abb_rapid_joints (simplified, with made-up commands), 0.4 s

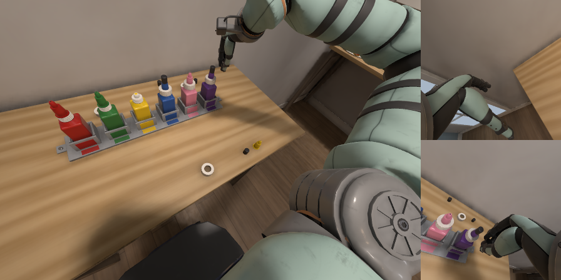R joints 121 101 -85 123 -130 95 -138, 521 -335 182, 0 0 -100, 94 -35 0, 10, tips 13 28 105, 18 51 106, 3 51 105. L joints 117 115 -61 120 131 -112 88, 442 387 285, 0 1 -100, -95 -30 0, 81, tips 13 10 103, 18 -89 104, 3 -90 105. Torso joints 118. Base. Camera 216 -47 406, 38 -41 -83, -53 -83 17
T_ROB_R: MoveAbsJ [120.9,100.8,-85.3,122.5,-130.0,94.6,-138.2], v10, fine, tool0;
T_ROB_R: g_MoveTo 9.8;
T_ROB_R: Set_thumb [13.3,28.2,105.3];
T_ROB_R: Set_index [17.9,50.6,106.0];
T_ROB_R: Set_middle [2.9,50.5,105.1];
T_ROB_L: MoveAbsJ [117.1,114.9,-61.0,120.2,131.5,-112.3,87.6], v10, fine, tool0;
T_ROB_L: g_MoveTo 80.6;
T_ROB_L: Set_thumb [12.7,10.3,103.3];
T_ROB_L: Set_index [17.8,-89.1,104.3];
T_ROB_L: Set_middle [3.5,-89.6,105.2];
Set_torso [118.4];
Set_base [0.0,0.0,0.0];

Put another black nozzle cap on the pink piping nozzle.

T_ROB_R: MoveAbsJ [126.2,85.0,-87.8,116.3,-132.1,99.8,-131.1], v300, fine, tool0;
T_ROB_R: g_MoveTo 0.0;
T_ROB_R: Set_thumb [14.2,34.2,103.9];
T_ROB_R: Set_index [17.4,45.7,104.2];
T_ROB_R: Set_middle [3.0,48.7,104.4];
T_ROB_L: MoveAbsJ [117.1,114.9,-60.9,120.2,131.6,-112.4,87.7], v10, fine, tool0;
Set_base [0.0,-0.1,0.0];
